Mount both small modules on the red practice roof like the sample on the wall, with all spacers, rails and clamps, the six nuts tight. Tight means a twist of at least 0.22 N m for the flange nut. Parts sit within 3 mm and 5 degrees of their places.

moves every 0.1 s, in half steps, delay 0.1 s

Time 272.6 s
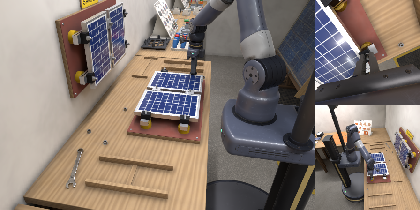C531 R549633547500600500542500591012e574512495

hold
hold
R499498498
R499496498
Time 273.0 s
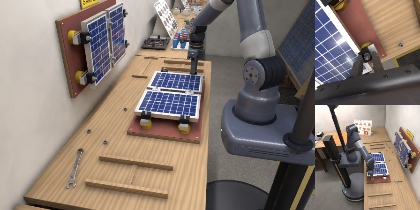C531 R549633547500600500542500591025e574512495

R500486500
R502474501500496500500
R505466505500486500500
R511468512500472500500
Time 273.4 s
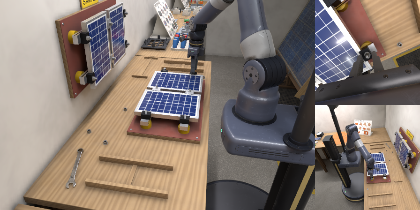C531 R549629547500600500539500592025e576511492

R518480522500454500500
R524500529500438500500
R529520538502422499500
R534530543502410499500
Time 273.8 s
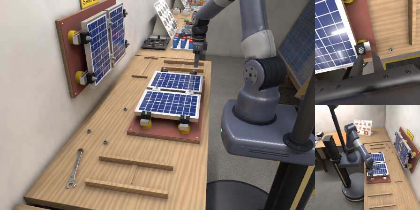C531 R554627554500600500492500600025e577512495

R536534544499406498500
R536534544501402498500
R534536545502402499500
R533532541500410500500
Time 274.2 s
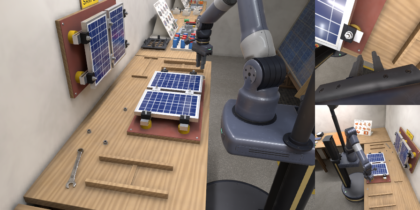C531 R561634562500600500435500576025e579518505

R531530539500418500500
R524522529502434499500
R515516519502454499500
R509508510500474500500
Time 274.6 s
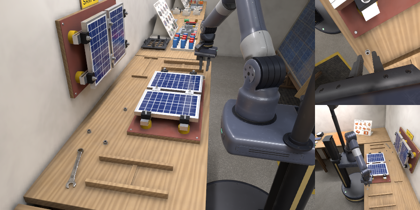C531 R567640570500600500405500530025e581522511

R505502503500488500500
hold
hold
hold
